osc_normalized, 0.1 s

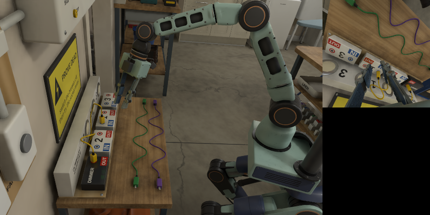R 629 110 106, 21 29 -93, -92 37 -9, 30. Base. Camera 298 853 645, 18 -80 -57, -95 -29 10

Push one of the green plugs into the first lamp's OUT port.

[-0.028, -0.037, 0.008, -0.103, 0.020, 0.043, 0.57, 0.000, 0.000, 0.000]
